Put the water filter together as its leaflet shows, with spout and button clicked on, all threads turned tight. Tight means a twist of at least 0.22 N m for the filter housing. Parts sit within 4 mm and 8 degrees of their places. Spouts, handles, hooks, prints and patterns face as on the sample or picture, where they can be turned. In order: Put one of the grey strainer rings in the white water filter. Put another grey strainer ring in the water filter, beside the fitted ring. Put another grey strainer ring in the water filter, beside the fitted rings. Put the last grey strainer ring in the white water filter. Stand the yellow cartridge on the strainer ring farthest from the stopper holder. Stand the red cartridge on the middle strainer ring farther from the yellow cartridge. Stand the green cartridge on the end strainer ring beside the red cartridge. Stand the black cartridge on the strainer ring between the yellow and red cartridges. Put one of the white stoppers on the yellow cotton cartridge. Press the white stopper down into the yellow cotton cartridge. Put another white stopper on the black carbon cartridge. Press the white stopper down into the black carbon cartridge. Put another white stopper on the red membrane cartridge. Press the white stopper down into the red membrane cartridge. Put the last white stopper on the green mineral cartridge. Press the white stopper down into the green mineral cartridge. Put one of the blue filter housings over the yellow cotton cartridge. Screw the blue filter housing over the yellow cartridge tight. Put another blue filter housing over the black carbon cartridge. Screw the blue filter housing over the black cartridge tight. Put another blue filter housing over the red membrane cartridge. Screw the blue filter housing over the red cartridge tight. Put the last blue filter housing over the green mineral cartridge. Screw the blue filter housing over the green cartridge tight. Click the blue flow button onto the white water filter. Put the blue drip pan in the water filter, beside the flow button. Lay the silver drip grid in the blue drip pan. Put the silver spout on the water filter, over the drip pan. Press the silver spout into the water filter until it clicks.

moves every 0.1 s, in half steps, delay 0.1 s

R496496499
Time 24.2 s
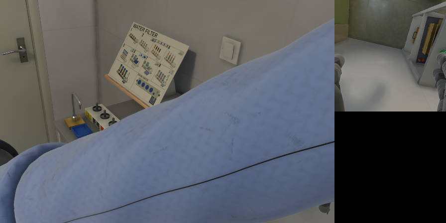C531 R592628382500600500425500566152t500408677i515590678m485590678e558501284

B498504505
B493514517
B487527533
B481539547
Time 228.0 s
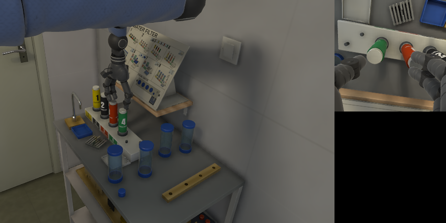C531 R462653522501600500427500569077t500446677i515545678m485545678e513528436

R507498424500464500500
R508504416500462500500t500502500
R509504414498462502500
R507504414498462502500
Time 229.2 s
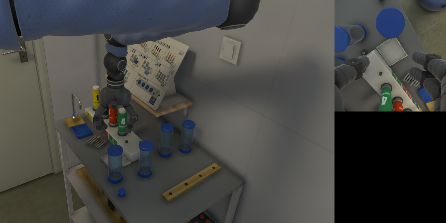C531 R467656471500600501400500494071t500452677i515546678m485545678e537524403

R503506438498468500500e518500458
R502504458498476500500
R500504474498484500500
R499494492
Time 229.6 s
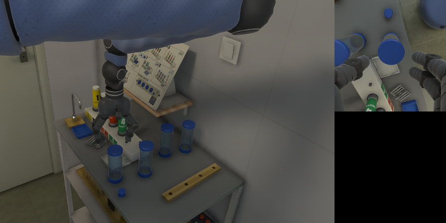C531 R469659458500600500404500471071t500452677i515546678m485545678e540523395

R497498495
hold
hold
R500512500
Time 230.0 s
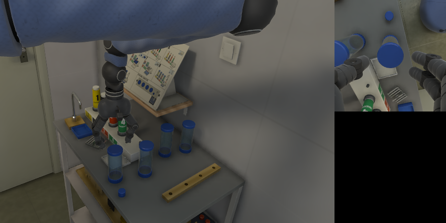C531 R469658457500600500405500468071t500452677i515546678m485545678e541523394

R500526502e499516504
R500536502e499520506
R498538502e497522506
R498536498e502524498
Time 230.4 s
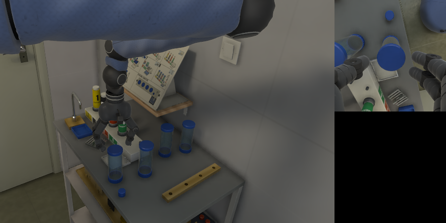C531 R469663457500600500405500468071t500452677i515546678m485545678e540525396

R496522497t500504500i500496500m500496500
R496512497t500505500i500495500m500495500
Rt500505500i500495500m500495500
R498498500500500502500t500505500i500495500m500495500
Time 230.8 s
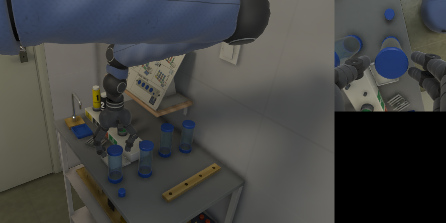C531 R469669457500600500405500468065t500455677i515544678m485543678e540529397

R498496500t500506500i500495500m500495500
Rt500506500i500494500m500494500
Rt500506500i500494500m500494500
R498498498500500502500t500506500i500494500m500494500
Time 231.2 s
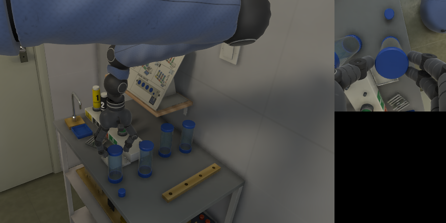C531 R469669457499600500405499468053t500462677i515538678m485537678e540529396

Rt500505499i500497499m500497499
Rt500512497i500492498m500492498
Rt500519494i500486496m500486496
Rt500521494i500484496m500484496
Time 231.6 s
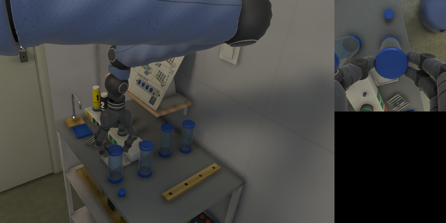C531 R469669457498600500405498468049t500464677i515536678m485536678e540529396

R496496499t500521494i500483496m500483496
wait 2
R498480498500498500500
R496464501500496500500
R490454513500490500500
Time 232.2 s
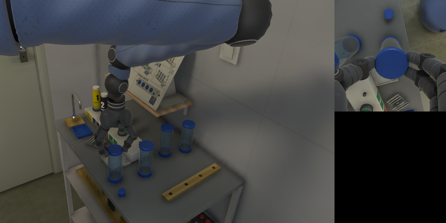C531 R469668457498600499405498468048t500465677i515536678m485535678e540529395

R484450528500482500500
R475448549500474500500e480464541
R468446566500468498500
R460446577500464498500
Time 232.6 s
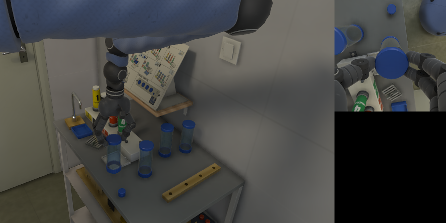C531 R467658463498600500410498457048t500465677i515536678m485535678e539522399

R458448581500462500500
R460450579498462500500
R460450581500462500500
R458452581500464498500e452466566
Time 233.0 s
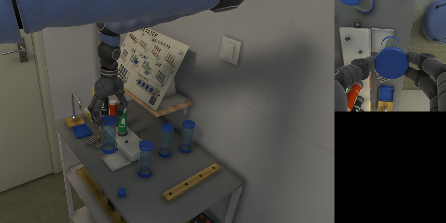C531 R459648480498600498425498434048t500465677i515536678m485535678e530515414

R460452581500464498500e448466565
R459450583502464500500e444466563
R460454581502462500500
R460454581502462500500
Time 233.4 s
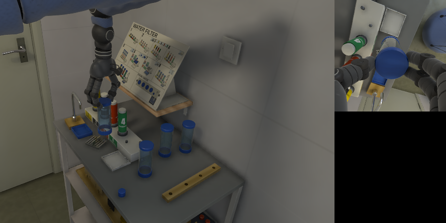C531 R451639497499600498445498416048t500465677i515536678m485535678e519507428

R459454583500464498500
R459456583500464498500
R459456585502464500500
R463458584502462500500e432470551
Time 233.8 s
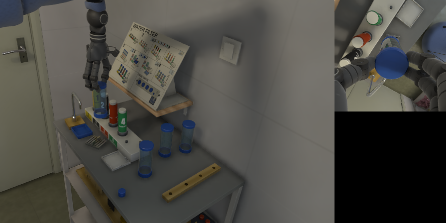C531 R443630515500600498470498405048t500465677i515536678m485535678e506501440

R465460584500462500500
R467462586502464498500
R467468588502464498500
R471476589502464498500
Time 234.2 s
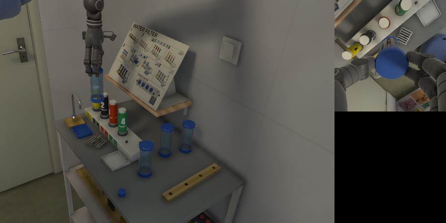C531 R436622534500600498497498400048t500465677i515536678m485535678e491495450

R473482589502462500500
R473490589502462500500
R475498585502464498500
R477506575502466498500
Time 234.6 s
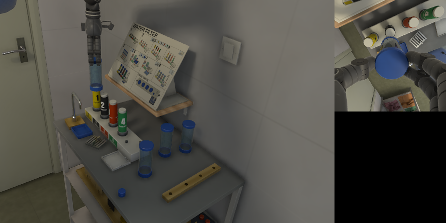C531 R431618553500600498524498403048t500465677i515536678m485535678e474494460

R483512560502470498500
R488512541502478498500
R493508523502486500500
hold
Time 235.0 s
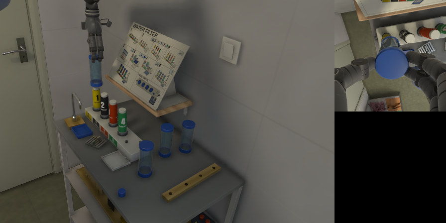C531 R427621566501600498545498411048t500465677i515536678m485535678e459497468

R498498500
R498498498500500498500
R496498497
hold
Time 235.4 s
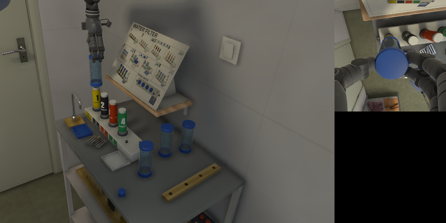C531 R427621568501600498547498412048t500465677i515536678m485535678e457498468

R496498499
R498504502
R495514503502500500500
R495526503
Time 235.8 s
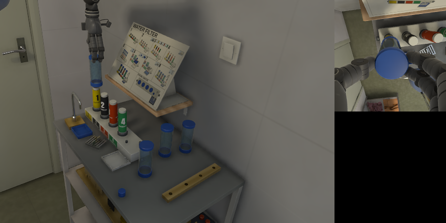C531 R427622568502600498548498412048t500465677i515536678m485535678e456498469

R496536499
R496548497
R496558499
R496566499
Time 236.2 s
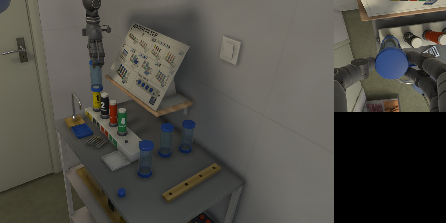C531 R427630569501600499548498412048t500465677i515536678m485535678e456504470

R496566497e480554513
R498564498e480548511
R498560498e489560508
R498548498e493568505
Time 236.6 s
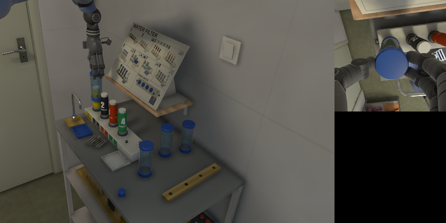C531 R427645569501600499547498412048t500465677i515536678m485535678e454513472

R498534498
R498514498
hold
R496496497
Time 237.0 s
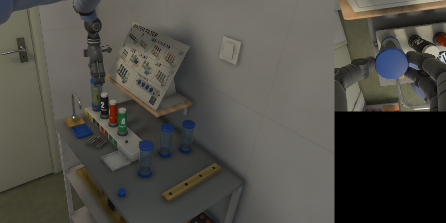C531 R427653569501600499548498412048t500465677i515536678m485535678e454521472

hold
R498498498
R498504498
R497508495
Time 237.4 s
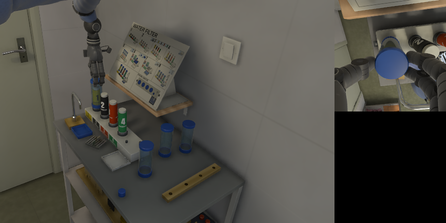C531 R427653569501600499548499412048t500465677i515536678m485535678e454521472

R497514495
R496514497500502500500
R498508498500516500500
R496506497500530500500
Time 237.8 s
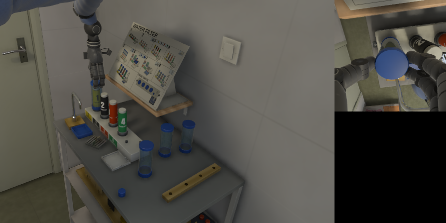C531 R427655569501600499547499412048t500465677i515536678m485535678e454523472

R498504498502536500500
R500504498504542501500
R498504498504568501500
R498502498502596500500
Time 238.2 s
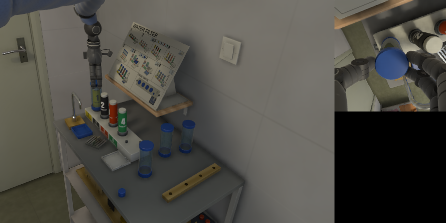C531 R427656568501600500524500403048t500465677i515536678m485535678e456526472

R498502498500608500500
R496502497500612500500
R496502497502612500500
R496502497502612500500
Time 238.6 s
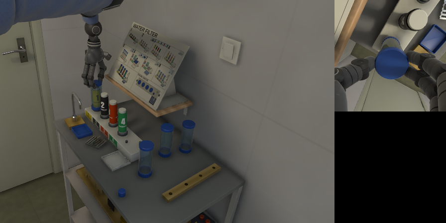C531 R427656568500600500453500412048t500465677i515535678m485535678e459534470

R494502497502610500500
R494502499500608500500e490534499
R494502499500606500500
R494500499500606498500
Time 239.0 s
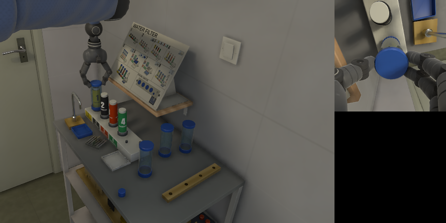C531 R427656568500600500404500472048t500465677i515535678m485535678e461541469

R494500501500606500500
R494500501502608500500
R494500501502608500500
R494500501500606500500
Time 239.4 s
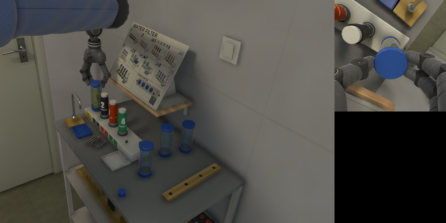C531 R427656568500600500411500546048t500464677i515534678m485534678e462547468

R493500503500606500500e479520503
R493500503500606500500
R493498503502606500500
R495498503502604500500i500487497m500487497
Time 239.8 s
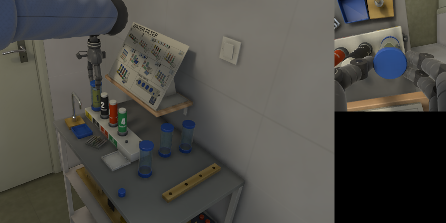C531 R427656568500600500468500595048t500463677i515533678m485533678e461551468

R496498501502602500500e490512502
R495498503502602500500e489500504
R495498503502594500500t500516496i500491498m500491498
R496498501502558500500t500505499i500497499m500497499e491502505
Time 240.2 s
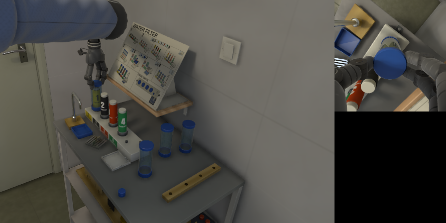C531 R427656568500600500540500591048t500462677i515533678m485533678e460554467

R496494501502522500500t500499500i500501500m500501500
R496486501t500498500i500502500m500502500e495486507
R494480499500492500500t500497500i500504500m500503500e495476505
R494480499500454500500t500497500i500506500m500505500e493466509
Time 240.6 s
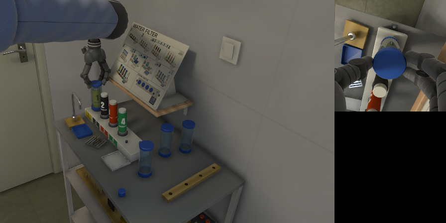C531 R427656568500600500563500578052t500459677i515534678m485534678e461553467

R496488497500418498500t500496499i500506500m500507500e491470509
R498494498500400498500t500498499e491476505
R496498497500396500500t500500499
R498498498500396500500t500501500
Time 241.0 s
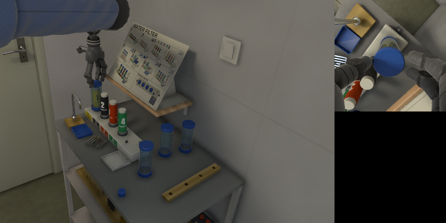C531 R427654568501600500518499598062t500456676i515540678m485540678e462547468

R498498498500396500500
R498496498500396500500e486472512
R496498497500396500500
R496494497500396498500
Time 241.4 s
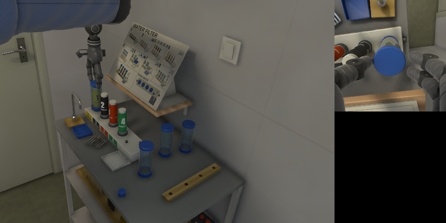C531 R427654568500600500445500584062t500457676i515541678m485542678e462542469

R497498495498396498500
R496496497500394500500
R498498498500392500500e482472512
R500498498500392500500
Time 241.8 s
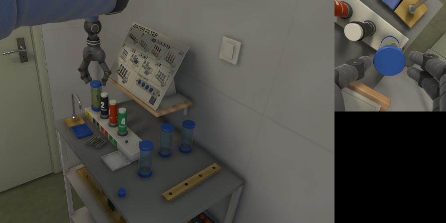C531 R427654568500600500402500522062t500457676i515541678m485542678e461535469

R496496499500392500500
R496498497500392500500
R498496498500388498500e474466510
R498496498500386498500
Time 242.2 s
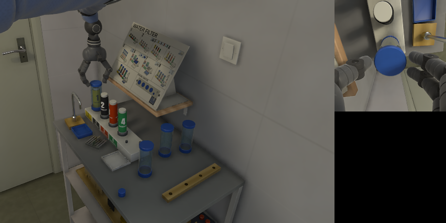C531 R427654568500600500416500446062t500457676i515541678m485542678e459528471

R496496497500388500500
R499498496500388500500
R498498498500386500500e466464509
R498496498500386500500
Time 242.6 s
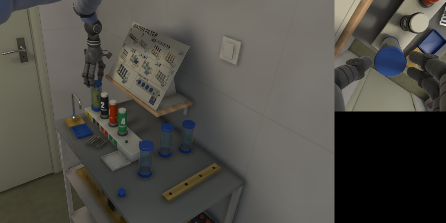C531 R427654568500600500482500402062t500457676i515541678m485542678e456519472

R496496497500386500500
R496496497500386500500
R498496498500392500500
R500498498500400500500
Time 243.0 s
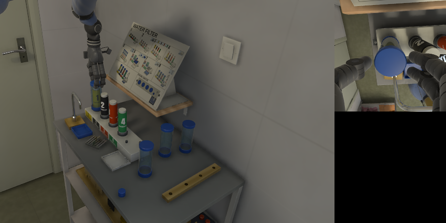C531 R427654568500600500562500421062t500457676i515541678m485542678e449509473

R498502498500430500500
R496508497500468500500t500501500i500499500m500499500e493518503
R496510497t500505500i500495500m500495500e508532501
R498508498e506534503
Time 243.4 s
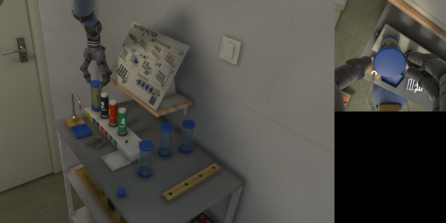C531 R427655568500600500592500462062t500457676i515541678m485542678e445506473

R498504500t500505500i500495500m500495500e502526502
Rt500499500i500495500m500495500
Rt500499500i500495500m500495500
Ri500500501m500495500
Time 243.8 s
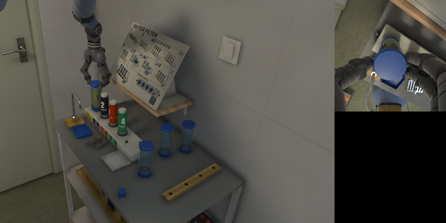C531 R427656568500600500592500462053t500460677i515535678m485536678e447509473

Rt500506499i500497499m500497499
Rt500514497i500492498m500493498
Rt500521495i500486496m500487496e500520502
Rt500520495i500486497m500486497
R498496498500502500500t500520495i500484496m500484496e506524501
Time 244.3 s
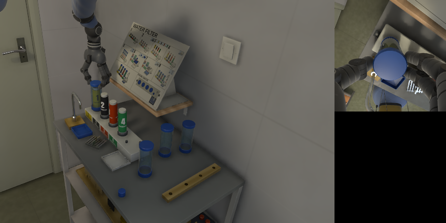C531 R427656568500600500592500461049t500462676i515534678m485534678e447509473

hold
hold
hold
hold
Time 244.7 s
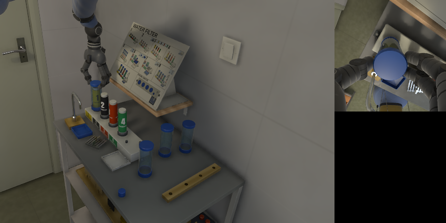C531 R427656568500600500592500461049t500462676i515533678m485534678e449511473

hold
hold
R498494498
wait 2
R498494498502544500500
R498494498502588500500
R498494498500608500500
R498494500500610500500
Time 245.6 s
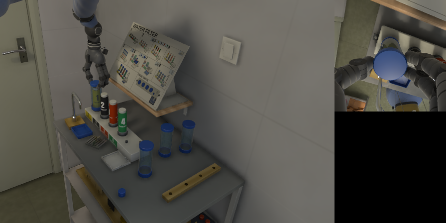C531 R427656568500600501576501435049t500462676i515533678m485534678e452514472

R498494500500610500500
R498494500500608500500
R498494500500608500500
R498494500500610500500
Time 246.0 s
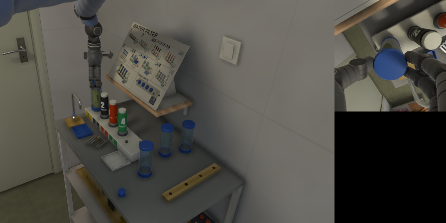C531 R427657568500600500507500400049t500462676i515533678m485534678e457523471

R498494500500610500500
R498492500500608498500e494540497
R496492499500608498500e492536499
R496492499500608500500e492538501
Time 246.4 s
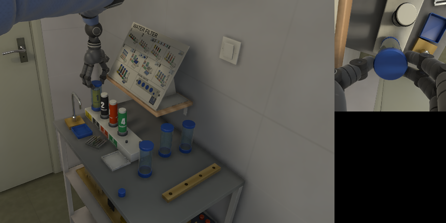C531 R427657568500600500433500425049t500463676i515534678m485534678e460532470

R498492500502608500500e496536499
R498492500502608500500
R498492500500610500500
R496492499500610500500
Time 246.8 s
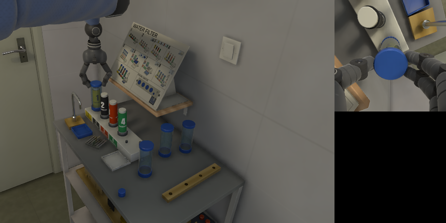C531 R427657568500600500400500495049t500463676i515534678m485534678e462539469

R496492501500606500500
R496490501500604500500
R496490499500604498500
R498490502500604498500
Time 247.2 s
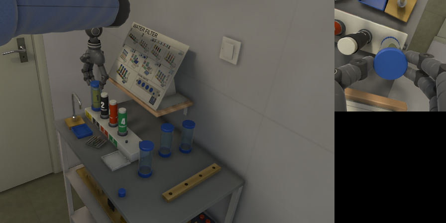C531 R427657568500600500425500566049t500463676i515534678m485534678e462546468

R498490502502604500500e488520502
R498490502502604500500e488516502
R498490502502602500500e485516504
R496490501500602500500t500519495i500485496m500486496
